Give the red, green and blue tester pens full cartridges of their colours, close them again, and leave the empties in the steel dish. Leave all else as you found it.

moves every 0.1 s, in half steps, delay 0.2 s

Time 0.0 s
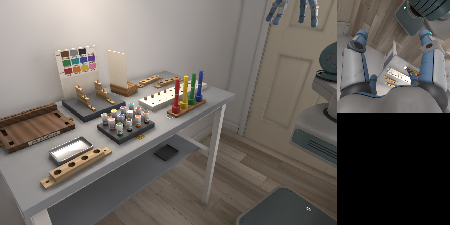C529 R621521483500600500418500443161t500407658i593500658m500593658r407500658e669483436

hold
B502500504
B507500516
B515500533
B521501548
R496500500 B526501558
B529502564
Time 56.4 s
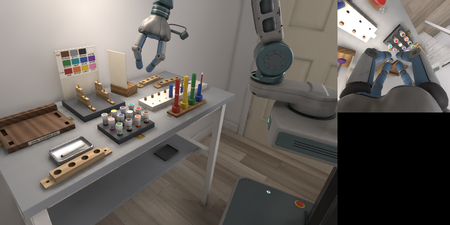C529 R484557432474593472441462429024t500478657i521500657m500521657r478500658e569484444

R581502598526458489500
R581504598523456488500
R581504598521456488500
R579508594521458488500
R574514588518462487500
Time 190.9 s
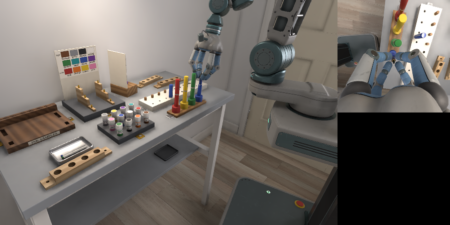C529 R535573460482597481469513594018t500481657i519500657m500518657r481500657e596481430

R500500500520398520500
R501500502518398521500
R500498500518396521500
R500498500520396520500
R500500500520398520500
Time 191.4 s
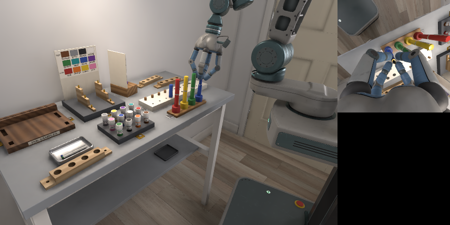C529 R536573460482597481405488527019t500481657i519500657m500519657r481500657e600481435

R500500500520398520500
R500500500520398520500
R500500500520398520500
R500500500518396521500
R500500500518396521500
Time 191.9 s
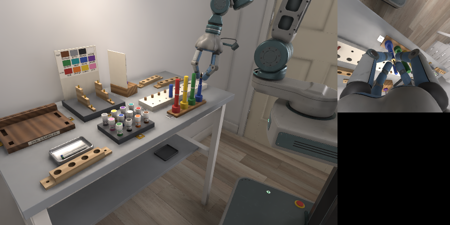C529 R535573460482597482429474435019t500481657i519500657m500519657r481500657e604481441

R500500500520398520500
R500500500520398520500
R500500500520398520500e506500513
R501500502520398520500
R500508500520396520500
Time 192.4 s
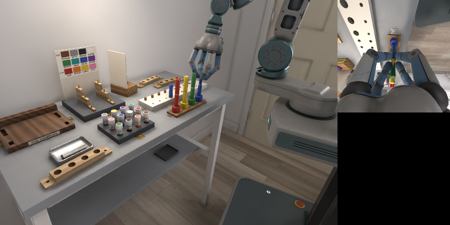C529 R535574460482597481519485403019t500481657i519500657m500519657r481500657e607481447

R500514500517404519500
R500512500510440513500
hold
hold
hold
